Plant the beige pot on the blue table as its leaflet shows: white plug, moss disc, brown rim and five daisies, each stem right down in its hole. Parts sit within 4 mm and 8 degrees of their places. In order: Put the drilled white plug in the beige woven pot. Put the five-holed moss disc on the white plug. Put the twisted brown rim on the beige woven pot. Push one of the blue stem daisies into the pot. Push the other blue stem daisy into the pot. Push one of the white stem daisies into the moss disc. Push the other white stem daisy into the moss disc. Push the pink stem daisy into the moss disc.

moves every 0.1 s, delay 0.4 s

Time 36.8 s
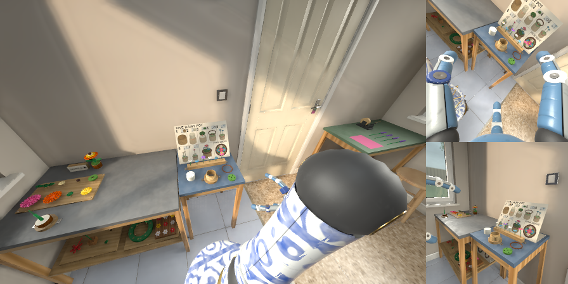C536 R555631336443555562577508563142t500418647i571541647m429541647e540537278

hold
R496499503t500506500i495497500m505497500
R489497507501500499500t500512500i490494500m510494500
R478494514501499498500t500511500i490494500m510494500
R467492520502499496500t500509499i491495499m509495499
R460490525503498495500t500506500i497498500m503498500
R457490527503498494500t500505500i496498500m504498500
R457490528503498494500t500499501i494496501m506496501
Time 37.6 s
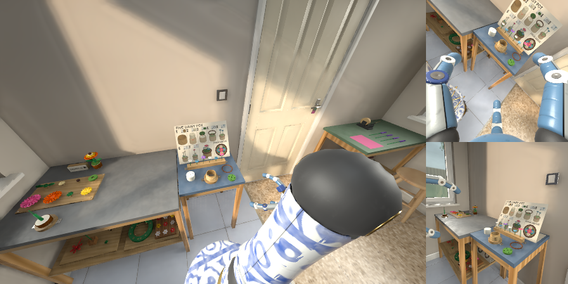C536 R552630338444555562577507564130t500427647i563536647m437536647e538536278

R458489528504498494500t500510502i478487500m522487500
R458489529504498494500t500501500i500500499m501500500
R458490527504498494500t500508500i494497500m506497500
R457489527504498494500t500496498i510506499m489506499
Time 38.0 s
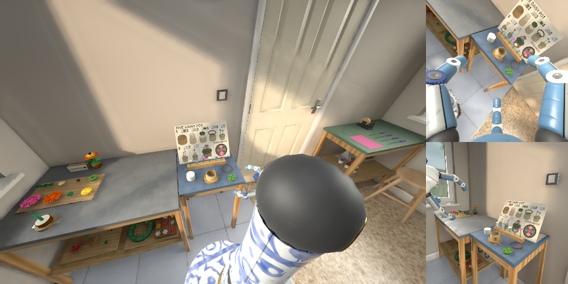C536 R535626349446557562575499566115t500435647i557533647m443533647e525535274

R458489527504498494500t500497499m493504499e487502493
R460489526504499495500i507504499
R464490523503499496500
R472492517503499497500
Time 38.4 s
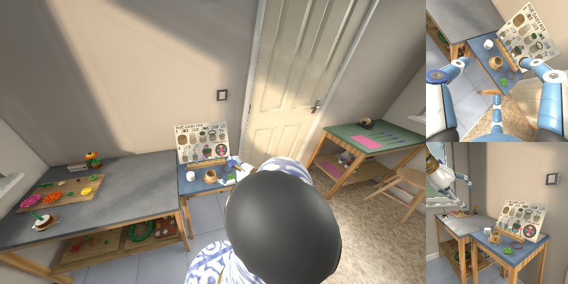C536 R517622361450559563572488568098t500440648i548528647m452528648e515535268

R481494512
R490497506
R496498503
hold
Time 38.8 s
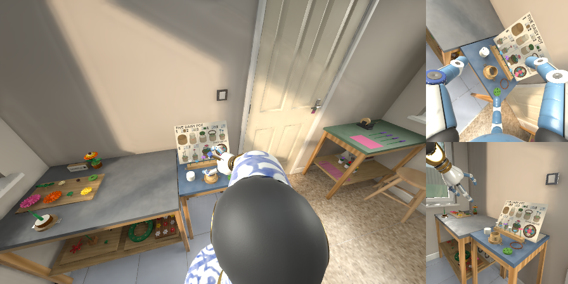C536 R501618372453561564569480569111t500436647i555532646m445532647e512536266

hold
hold
B503500500
B510498500
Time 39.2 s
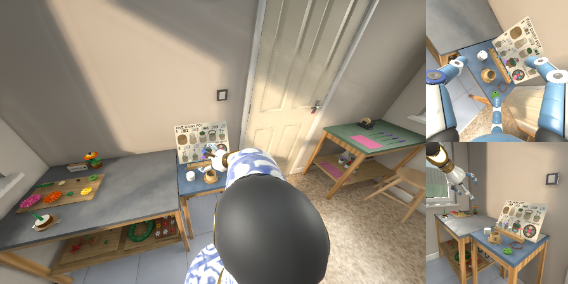C536 R497617374454560565569478569112t500436647i555532646m445532647e512536267

B519496500
B527495500
B534494500
B540493500
B543493500
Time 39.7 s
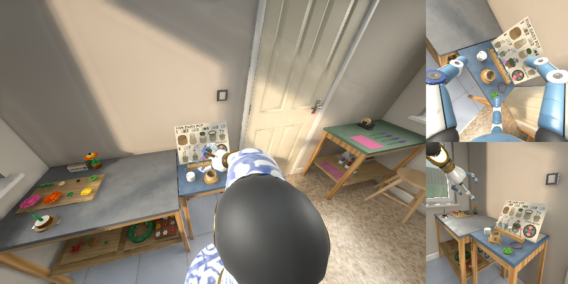C536 R497617375454560566569478569112t500436647i555532646m445532647e512536267

R500501501 B542493500
B542493500
B537494500
B530495500
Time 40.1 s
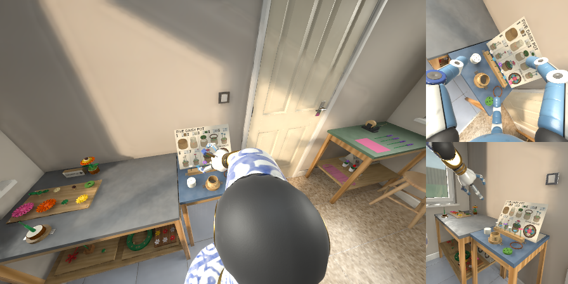C536 R497617375454560566569478569112t500436647i555532646m445532647e512536267

B522496500
B513498499
hold
hold
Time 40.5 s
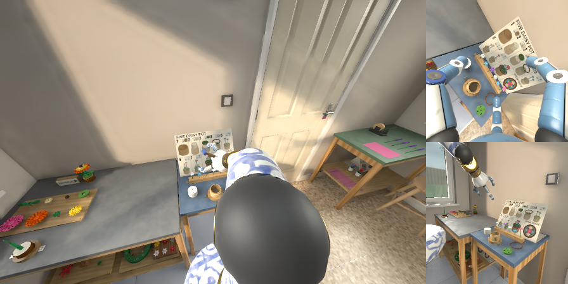C536 R497617374454560565569478569112t500436647i555532646m445532647e512536266

hold
hold
hold
hold
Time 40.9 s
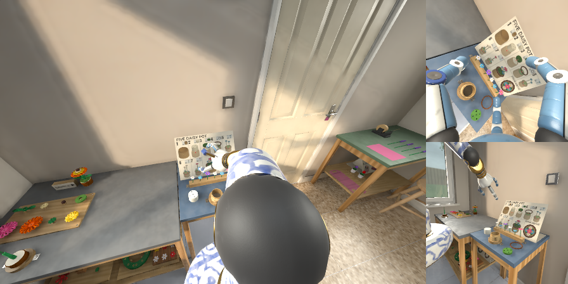C536 R497617374454560565569478569112t500436647i555532646m445532647e512536266

R494506501499498498500t500507500i495497500m504498500
R488514503498496496500t500513500i490494500m509495500
R480523505496493493500t500513500i489494500m510494500
R474531505495490491500i489494500m510494500
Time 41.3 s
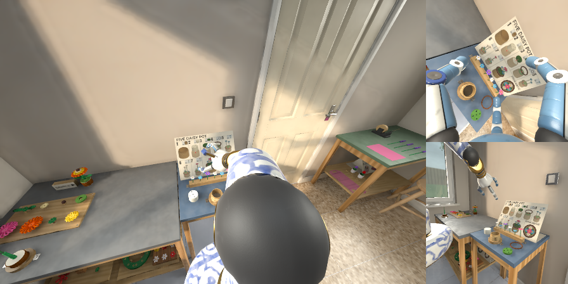C536 R497617374454560565569478569112t500436647i555532646m445532647e512536267

R472534504494489489500i495497500m509495500
R474533502493489488500t500502500i495497500m504498500
R476531502493488488500t500504500m503498500
R479530502494488488500t500501500i492495500m507496499
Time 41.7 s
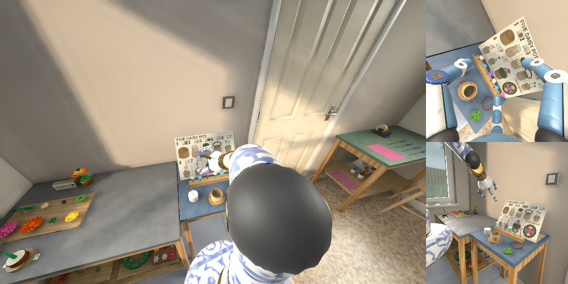C536 R492623376453565561563477574093t500447647i547527646m452528647e516535272

R482529501494488488500t500511498i481489496m520489496
R484528500494488488500t500502500i498499500m502499500
R486527499494488488500i506503501m495503501
R488526499494488488500
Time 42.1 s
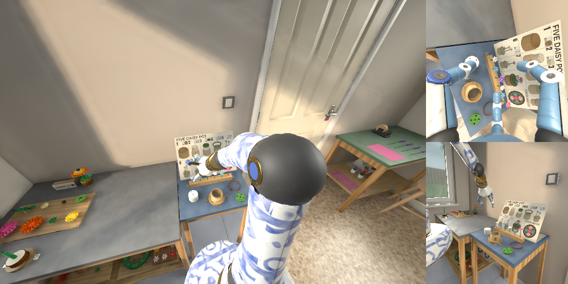C536 R481638377456577546545475586079t500451647i541523646m459524647e526537289

R491524499494488488500
R493523500494488488500
R494522500494489488500
R495521500494489488500
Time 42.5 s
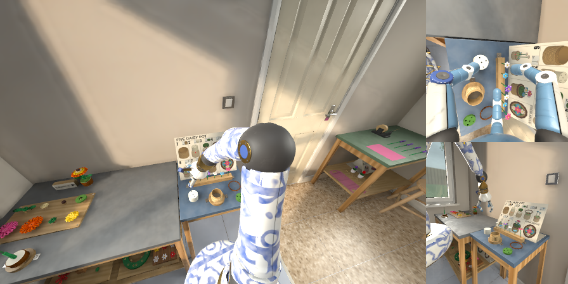C536 R474650376464588531524477594066t500456646i534519646m466520646e523541303

R496520501494488488500
R498519501494488488500
R500519502494488488500
R501519502495488488500
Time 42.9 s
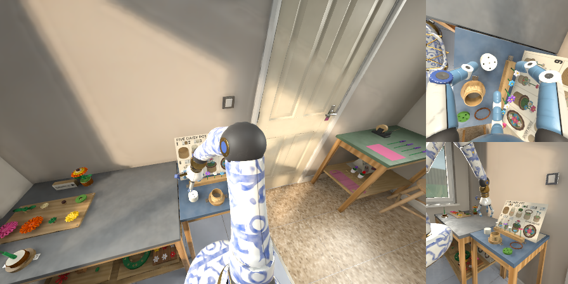C536 R471661376476595517504483599074t500455647i539522647m461523647e515546313

R498520504496491491500
R496520505497495495500
R497517503
R498513501
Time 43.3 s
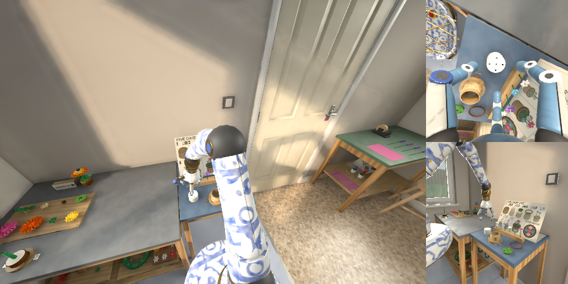C536 R471669377491600505484494598075t500455647i540522647m461523647e507553322

R499507500
hold
R501500500
hold
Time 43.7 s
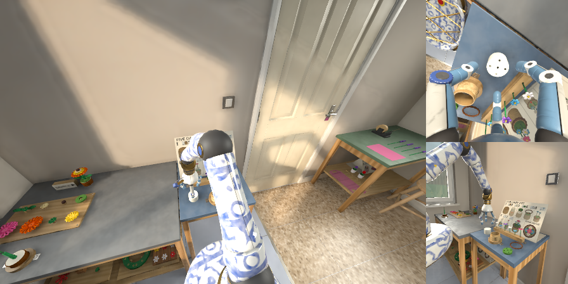C536 R470678378500600499474501597075t500455647i540522647m461523647e502560328

hold
hold
R501506501
R502513502501500500500
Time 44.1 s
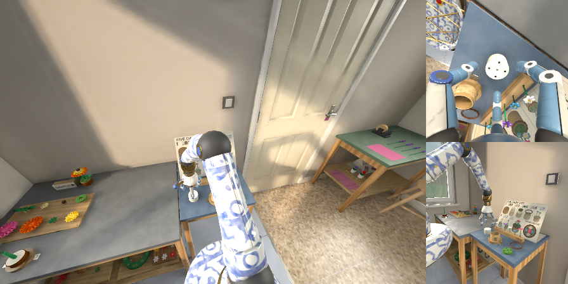C536 R470680378500600500474500597075t500455647i540522647m461523647e501561329

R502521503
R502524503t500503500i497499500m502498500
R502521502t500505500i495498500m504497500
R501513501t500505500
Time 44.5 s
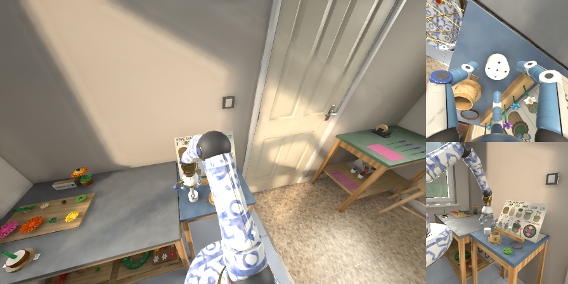C536 R470682379500600500474500597075t500455647i540522647m461523647e501562329

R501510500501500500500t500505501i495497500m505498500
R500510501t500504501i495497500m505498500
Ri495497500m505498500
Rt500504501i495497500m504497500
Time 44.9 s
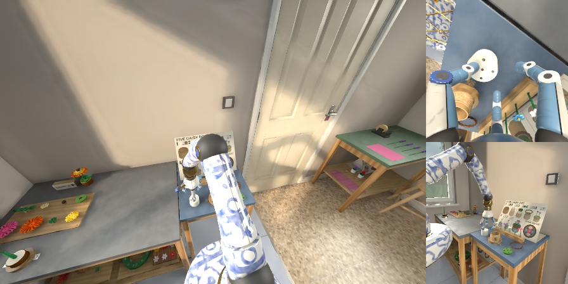C536 R471689380500600500474500597069t500457646i537521647m463521647e499567334

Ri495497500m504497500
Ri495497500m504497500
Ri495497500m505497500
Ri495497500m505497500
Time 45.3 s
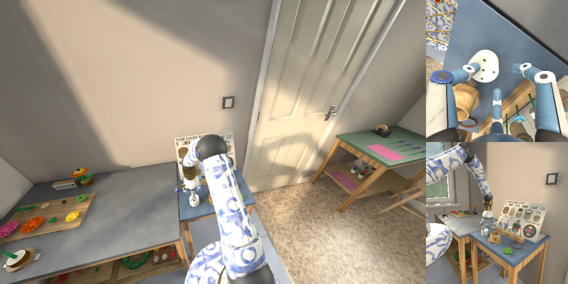C536 R471689380501600498475502597061t500458646i531518647m469519647e499567334

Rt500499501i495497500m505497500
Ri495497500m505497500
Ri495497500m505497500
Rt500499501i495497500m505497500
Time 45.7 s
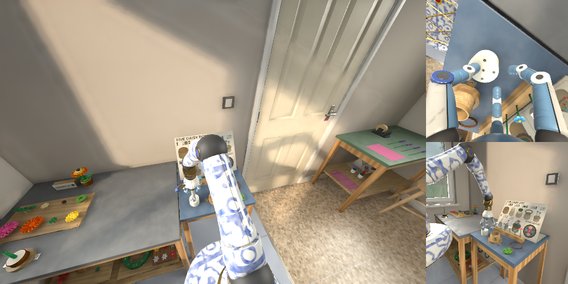C536 R471689380501600498475503597053t500458646i526515647m473516647e499568335

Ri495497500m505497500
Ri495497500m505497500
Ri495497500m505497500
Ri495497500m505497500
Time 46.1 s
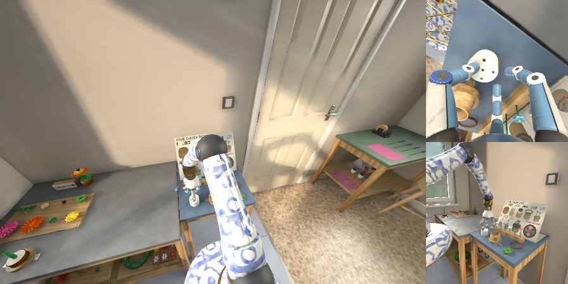C536 R470689380501600498475502597044t500457646i520512647m479512647e499568334

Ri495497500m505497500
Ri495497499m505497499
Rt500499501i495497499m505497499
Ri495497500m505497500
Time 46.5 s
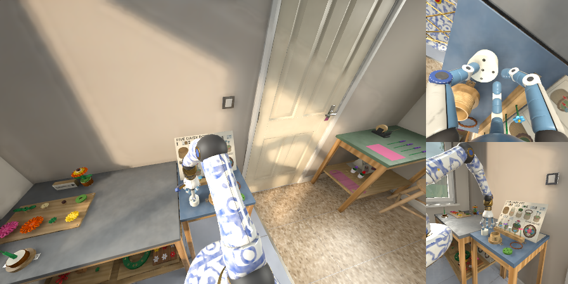C536 R470689380501600498475502597035t500457646i514508647m485509647e499568334

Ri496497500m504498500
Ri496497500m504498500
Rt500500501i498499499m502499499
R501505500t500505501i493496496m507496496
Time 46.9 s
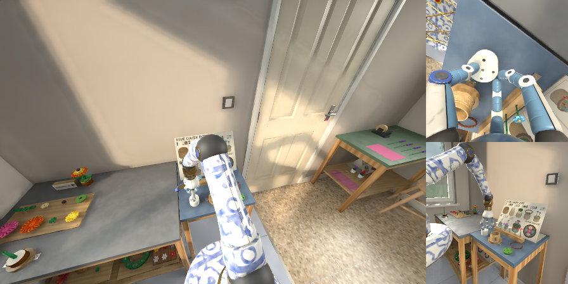C536 R470689380501600498475502597027t500457645i509505646m491505646e499568334

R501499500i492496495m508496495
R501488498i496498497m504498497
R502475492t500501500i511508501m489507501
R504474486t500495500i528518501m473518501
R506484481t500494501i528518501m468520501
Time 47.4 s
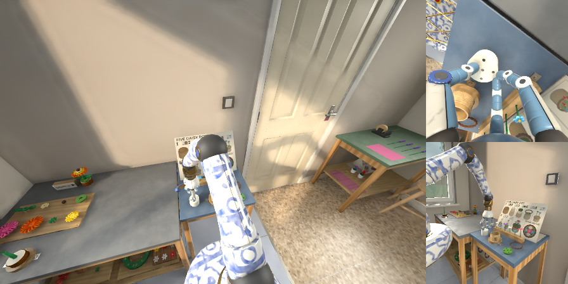C536 R471689380501600498475502597023t500457645i506503647m493504647e499567334

R506496484i525515500
R503505491t500498500
R501507497
R500504500
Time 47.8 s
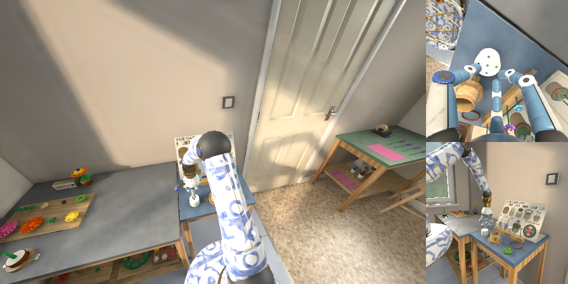C536 R472681377500600501474499597034t500459646i514508647m485508647e501560328

hold
hold
hold
hold
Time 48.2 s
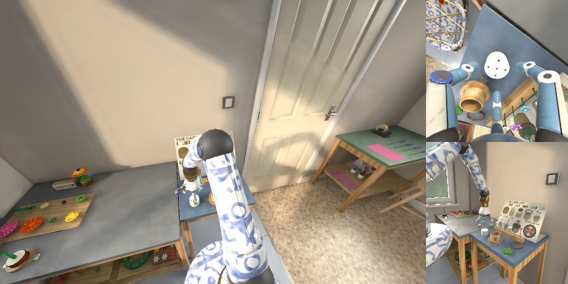C536 R473682372500600501474499597074t500455647i538522647m461523647e502558326

R500505500
R500511500
R500517500
R500521500t500503500i497498500m503499500
R500517500t500505500i496497500m504497500
R500511500i495497500m504497500
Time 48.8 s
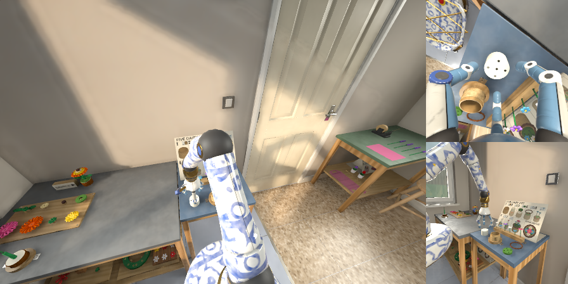C536 R473683372500600501474499597075t500455646i539523647m460523647e501559327

Rt500505500i495497500m504497500
Rt500505500i495497500m505497500
R500500500t500505500i495497500m505498500
Rt500505500i495497500m505498500
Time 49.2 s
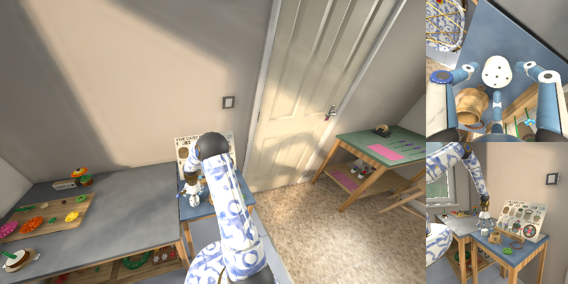C536 R473690372500600500474500597071t500457646i537522647m462522647e500563330

Rt500505500i495497500m505497500
Rt500501500i499499499m501499499
Rt500504499i493496498m506496498
Rt500508497i488493495m511493496
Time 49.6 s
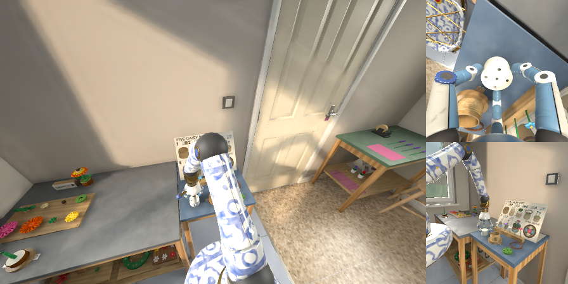C536 R473691372500600501474499597058t500463646i532518647m467519647e499564331

R500499500t500512496i485491494m515492495
R501492500i486492495
R503485501500501500500t500511497
R513476503500504500500
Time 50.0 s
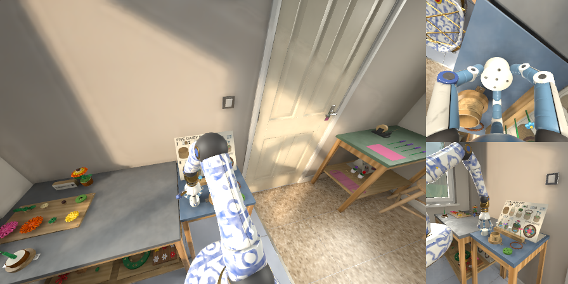C536 R473691372500600501474499597054t500465647i530517647m469518646e499564331

R525470505500507500500
R535471506499510500500
R539475508499512500500
R542479510500512499500
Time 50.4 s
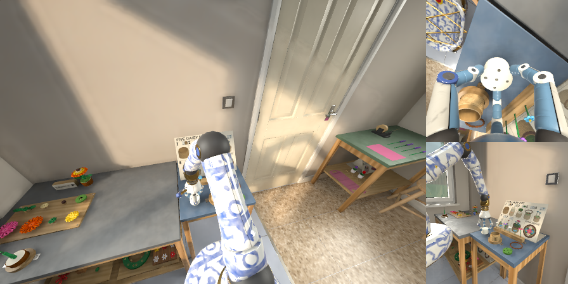C536 R474688372500600501475499597052t500466646i529517646m470518646e500562329

R543484509500512499500
R540489508500512500500
R534495507500510500500
R522502505500506499500
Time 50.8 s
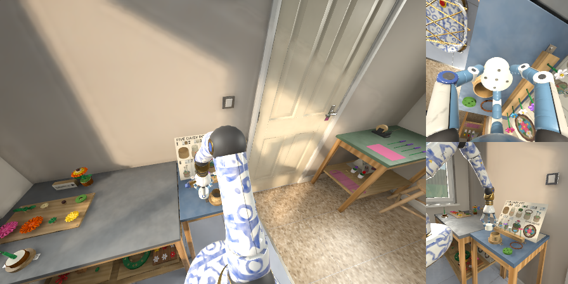C536 R490675375500600501491499600052t500466646i529517646m470518646e509554324

R510507503500503499500
R503505501
hold
hold
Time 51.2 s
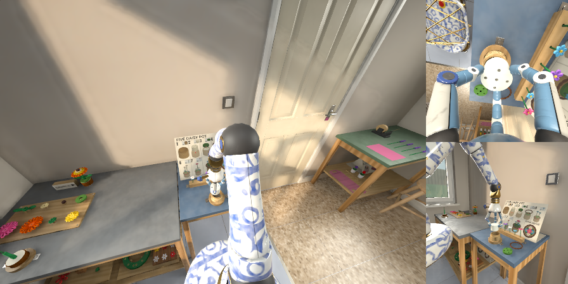C536 R505671378500600501507499600052t500466646i529517646m470518646e516551321

hold
hold
R500501500
R500503500
R500504499
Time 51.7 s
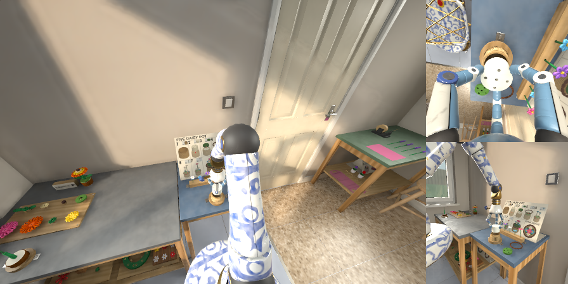C536 R507673379501600501508499600052t500466646i529517646m470518646e517552323

R499504499
R499504499500499499500
R500504499
R500504499i487491496m514492496
R500504500
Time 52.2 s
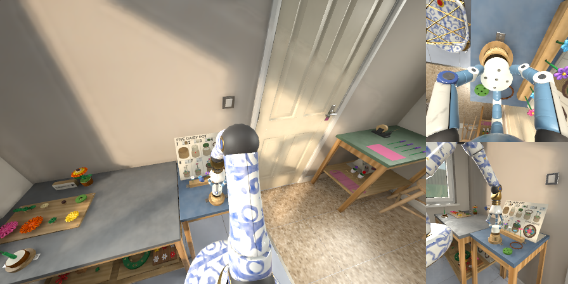C536 R507674378501600501508499600052t500466646i529517646m470518646e517553323

R500505500
R500505500
R500505500
R500505500
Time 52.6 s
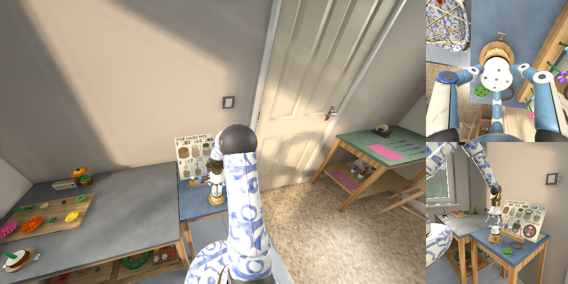C536 R507676378502600501507499600052t500466646i529517646m470517646e516554324

R500505500
R500505500
R500505500
R500505500
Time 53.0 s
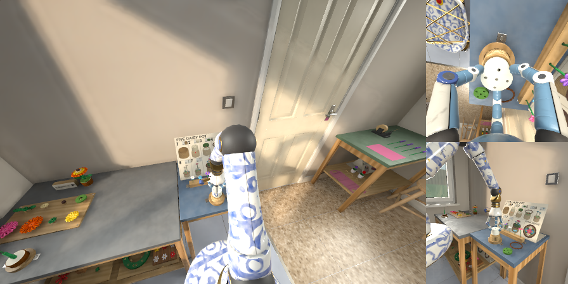C536 R507678378502600501507499600052t500466646i529516646m470518646e516555325

R500506500m512491496
R500506500
R500505500
R500504500
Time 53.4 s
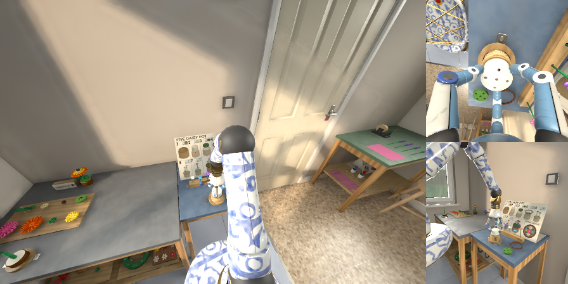C536 R507681378502600501507499600052t500466646i529516646m470518646e515556327

R500505500
R500505500
R500505500
R500500500
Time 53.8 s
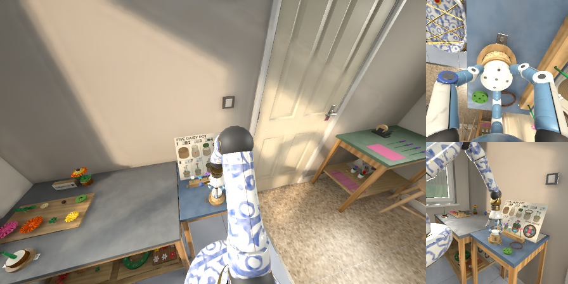C536 R507683378502600501507499600052t500465646i529516646m470517646e515557328

hold
hold
hold
hold
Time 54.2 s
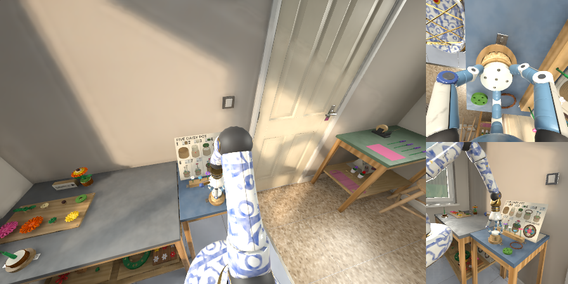C536 R506685379501600501507499600052t500465646i529516646m470517646e515558329

hold
Rt500510497i489493496m511493496
Rt500504499i495497499m505497499
Rt500499500i501500500m499500500
Rt500499500i501501500m499501500
Rt500499500i502501500m499501500
Rt500498500i502501500m498501500
Rt500497500i502501500m498501500
Rt500497500
Rt500499500i502501500
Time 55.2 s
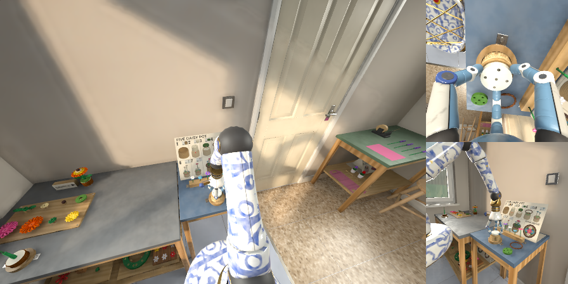C536 R506685378501600501507499600056t500464646i530517647m468518646e515558329

Ri502501500
Rm500501500
Ri501501500
hold
R500499500
R500494500
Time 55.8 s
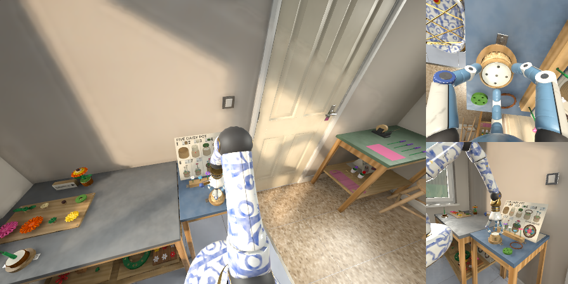C536 R506685378501600501507499600062t500461646i534519647m466519647e515558329

R502489500t500498500i501501500m498501500
R513488500t500495500i504503500m496502500
R527490500499500501500m496502500
R539495500i503502500
R546501501
R548506501
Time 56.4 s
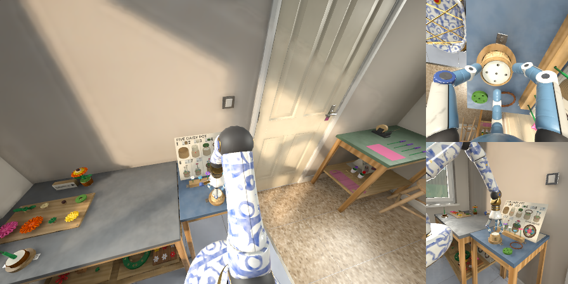C536 R507683378501600501507499600062t500461646i534519647m466520646e515557328

R549509500
R544513500
R536516500499500500500
R523516500
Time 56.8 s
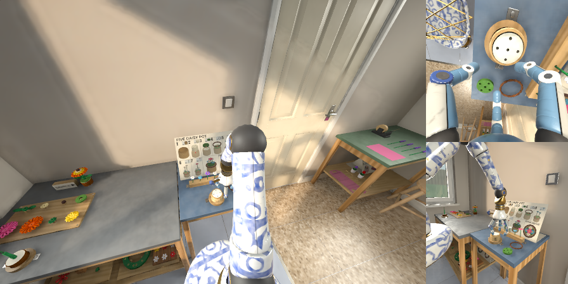C536 R522680379500600500507500600071t500456646i538522647m463522646e524555327

R510513500
R503508500
hold
hold
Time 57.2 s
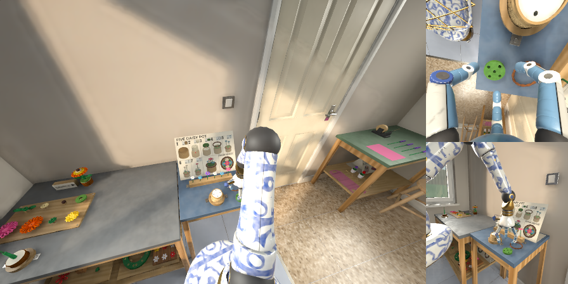C536 R540686378500600499507501600071t500456646i538522647m462522646e534559330

hold
hold
R500504500
R500510500
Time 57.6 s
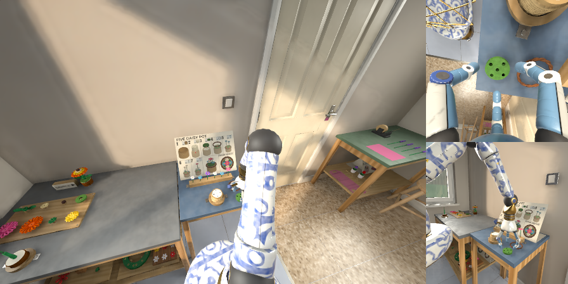C536 R543689379500600499507501600071t500456646i538522647m462522646e536562332

R500516501
R500518501501500500500t500503500i498498500m502499500
R500515501t500505500i496497500m504498500
R500510500
R500504500t500505500i496498500m504498500
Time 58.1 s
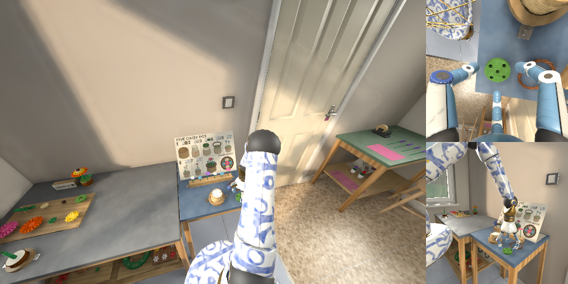C536 R543692379500600499507501600071t500456646i538522647m462522646e536563333

R500501500t500505500i495498500m504498500
Rt500505500i495498500m504498500
Rt500505500i496498500m504498500
Rt500505500i496497500m504497500
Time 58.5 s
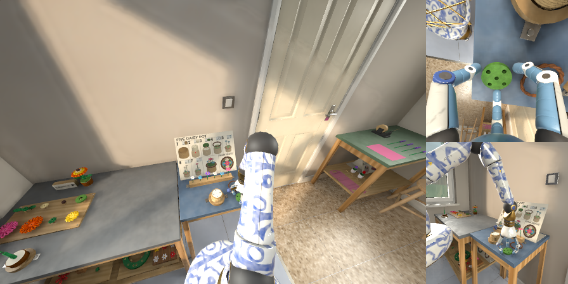C536 R543698379500600499507501600064t500461646i535520647m465520646e537567336

Rt500501500i499499500m501499500
Rt500503499i494496498m506496498
Rt500507498i490494497m510494497
R500499500t500509497i488493496m512493496
R499491500m511494497
